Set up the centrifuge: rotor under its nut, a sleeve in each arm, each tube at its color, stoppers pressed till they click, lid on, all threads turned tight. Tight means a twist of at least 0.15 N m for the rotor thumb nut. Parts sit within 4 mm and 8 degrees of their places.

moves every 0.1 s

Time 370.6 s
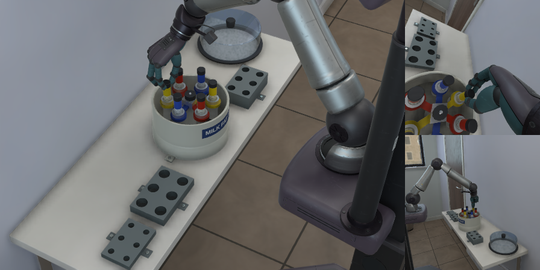C545 R474795593499600501416500446015t515531625i525560626m506561625r490543556l478541551e541692555

R501503498
R502502496
R502501495
R502499496
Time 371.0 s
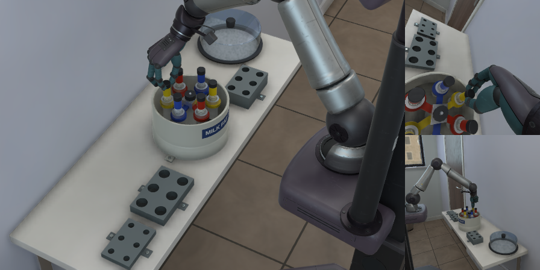C545 R474795592499600501416500446015t515531625i525560626m506561625r490543556l478541551e541692555

hold
hold
hold
R501502499
R501503498
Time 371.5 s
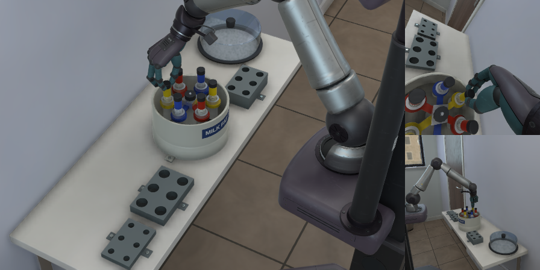C545 R474795591500600501416500446015t515531625i525560626m506561625r490543556l478541551e541692554

R501502498
R501500498
hold
hold
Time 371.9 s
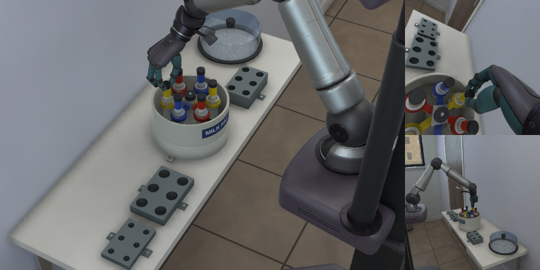C545 R474795591500600501416500446015t515531625i525560626m506561625r490543556l478541551e541692554

R501501502
R501501504
R501502505
Rt503514496i498491497m500495498
